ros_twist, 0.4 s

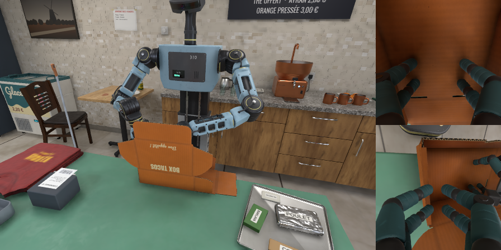R 420 -94 894, 0 30 -95, -6 95 30, 11, tips 18 -15 129, 19 12 128, -19 13 128, -19 -16 129. L 413 72 797, 0 0 -100, -100 -2 0, 62, tips 19 39 131, 19 -39 131, -19 -39 131, -19 39 131. Base. Camera 1094 264 1364, -88 -23 -41, -26 97 2

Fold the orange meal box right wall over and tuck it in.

right_twist: {linear: {x: -0.002, y: 0.058, z: -0.033}, angular: {x: 0.21, y: 0.04, z: 0.00}}
right_gripper: {position: 0.025}
right_thumb: {thumb_x: 0.000, thumb_y: -0.006, thumb_z: 0.003}
right_index: {index_x: 0.000, index_y: 0.010, index_z: 0.005}
right_middle: {middle_x: 0.000, middle_y: 0.011, middle_z: 0.004}
right_ring: {ring_x: 0.000, ring_y: -0.008, ring_z: 0.003}
left_twist: {linear: {x: 0.000, y: 0.000, z: 0.000}, angular: {x: 0.00, y: 0.00, z: 0.00}}
left_gripper: {position: 0.062}
left_thumb: {thumb_x: 0.000, thumb_y: 0.000, thumb_z: 0.000}
left_index: {index_x: 0.000, index_y: 0.004, index_z: 0.001}
left_middle: {middle_x: 0.000, middle_y: 0.000, middle_z: 0.000}
left_ring: {ring_x: 0.000, ring_y: 0.000, ring_z: 0.000}
cmd_vel: {linear: {x: 0.000, y: 0.000}, angular: {z: 0.000}}
